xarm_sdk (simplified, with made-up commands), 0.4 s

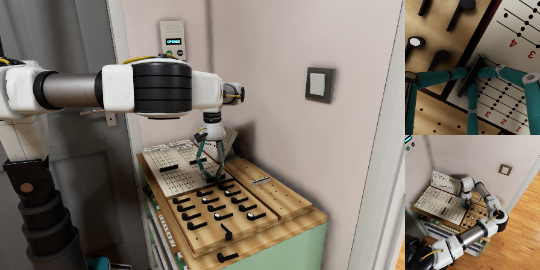R 575 -153 821, -1 -4 -100, -3 100 -4, 18, tips 0 -16 199, 13 8 199, -13 8 199. Base. Camera 280 -841 1249, 33 88 -34, 93 -37 -5
arm.set_servo_cartesian([575.0, -153.0, 820.6, -177.9, -0.5, -178.0])
arm.set_gripper_position(89)
arm.move_thumb(0.0, -15.9, 199.2)
arm.move_index(13.2, 8.4, 199.0)
arm.move_middle(-13.0, 7.7, 198.9)
base.move(0.0, 0.0, 0.0)

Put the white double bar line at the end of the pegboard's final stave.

arm.set_servo_cartesian([577.3, -153.7, 840.0, -177.9, -0.5, -178.0])
arm.set_gripper_position(90)
arm.move_thumb(0.0, -16.1, 199.2)
arm.move_index(13.5, 7.8, 199.8)
arm.move_middle(-13.7, 7.9, 199.0)
base.move(0.0, 0.2, 0.0)
